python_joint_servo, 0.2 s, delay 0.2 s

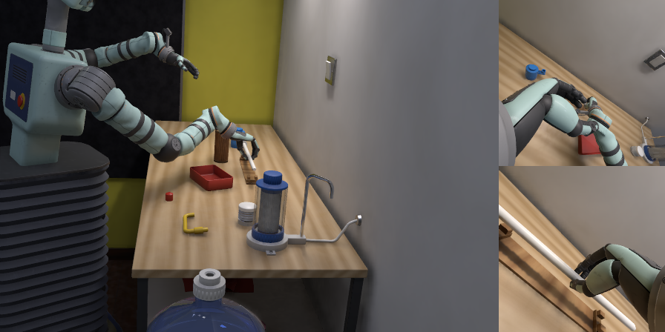R joints 55 11 -18 66 7 -90 87, 694 -179 62, 24 -14 -96, 82 -50 28, 8, tips 13 28 104, 18 49 105, 3 50 105. L joints 76 57 -43 102 104 -59 115, 559 32 344, -13 -94 -32, -91 -1 42, 37, tips 13 -15 104, 18 -64 105, 4 -64 105. Torso joints 217. Base. Camera -489 -1662 640, 59 74 -31, 79 -60 7
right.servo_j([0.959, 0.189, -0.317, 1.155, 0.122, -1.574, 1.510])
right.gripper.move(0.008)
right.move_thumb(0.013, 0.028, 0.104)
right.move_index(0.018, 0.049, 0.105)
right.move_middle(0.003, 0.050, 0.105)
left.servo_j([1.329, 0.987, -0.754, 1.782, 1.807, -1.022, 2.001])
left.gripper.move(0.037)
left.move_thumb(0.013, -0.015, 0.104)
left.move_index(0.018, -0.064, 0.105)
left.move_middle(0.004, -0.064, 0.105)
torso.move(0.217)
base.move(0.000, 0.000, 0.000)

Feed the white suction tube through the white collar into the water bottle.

right.servo_j([0.942, 0.210, -0.211, 1.464, 0.394, -1.799, 1.475])
right.gripper.move(0.000)
right.move_thumb(0.015, 0.048, 0.096)
right.move_index(0.017, 0.035, 0.099)
right.move_middle(0.004, 0.045, 0.102)
left.servo_j([1.330, 0.988, -0.753, 1.783, 1.807, -1.023, 2.002])
left.move_thumb(0.013, -0.014, 0.104)
